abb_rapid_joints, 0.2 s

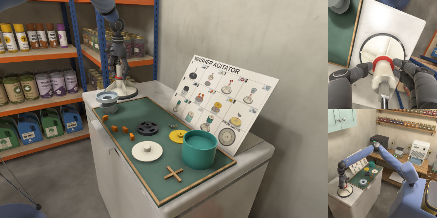R joints 119 4 -118 87 -66 31 64, 801 115 114, 0 1 -100, -31 95 1, 50, tips 0 -36 176, 15 36 178, -15 37 178. Torso joints 576. Base. Camera 462 -924 453, 47 76 -46, 86 -51 4
MoveAbsJ [119.5,4.5,-118.4,86.5,-65.5,30.7,63.7], vmax, fine, tool0;
g_MoveTo 49.6;
Set_thumb [0.0,-35.8,175.9];
Set_index [15.2,35.9,177.5];
Set_middle [-15.2,36.8,177.8];
Set_torso [575.9];
Set_base [0.0,0.0,0.0];

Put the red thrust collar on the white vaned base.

MoveAbsJ [119.1,4.6,-118.3,86.8,-65.3,30.1,63.9], vmax, fine, tool0;
g_MoveTo 34.6;
Set_thumb [0.0,-22.5,172.6];
Set_index [15.2,24.7,175.2];
Set_middle [-15.2,24.6,175.5];
